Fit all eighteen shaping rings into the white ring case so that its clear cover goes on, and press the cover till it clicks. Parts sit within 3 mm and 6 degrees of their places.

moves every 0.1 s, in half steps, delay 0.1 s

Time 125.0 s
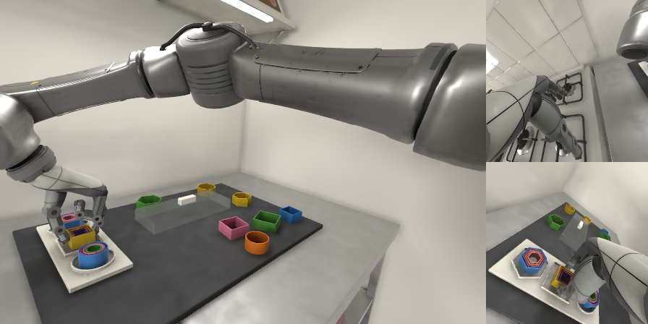C514 R430571364499600501568501573021t514525634i517575636m507549568r489546560e494490353 L413520283500600500595500470104t509510633i525388635m507387635r489387631e439499190

R502500498t500500499i500499500
Rt500499500i500501500
hold
Rt500499500i500501500
Ri500501500
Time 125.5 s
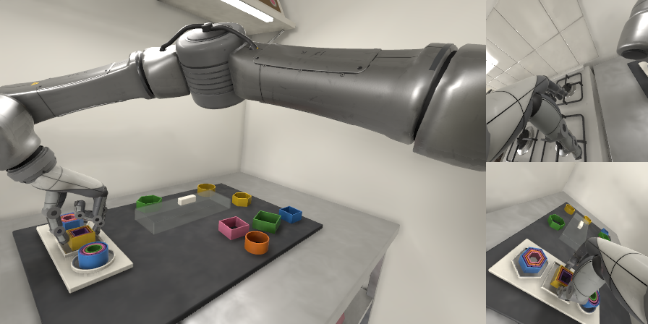C514 R430571364499600501568501573024t514523634i517576636m507549568r489546560e494490353 L413520283500600500595500470104t509510633i525388635m507387635r489387631e439499190

R502492498t499496500i500505500m500500501r500500501
R502480498t499494500i500507500m500499506r500498505
R512464502t499496500m500498508r500497507
R530454511m500499508r500498507
R555458524500502500500t500499500i500502499m499500506r500499506
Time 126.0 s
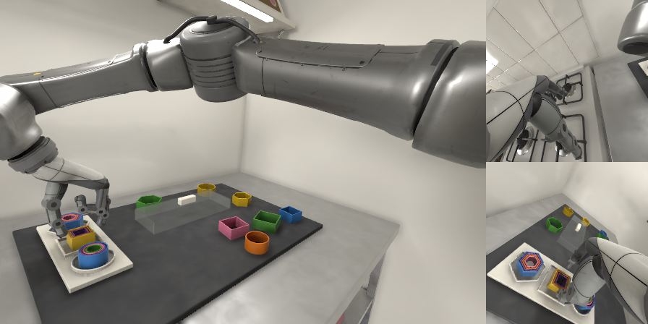C514 R432566365498600501568500573032t513518634i517583636m507547575r489544566e495488354 L413520283500600500595500470104t509510633i525388635m507387635r489387631e439499190

R579476534t500497500i500503499r500500504
R592492543i500503500m500500502
R596496545500502498500e568478551
R596498545e569482547
R596498543498502498500e573486545
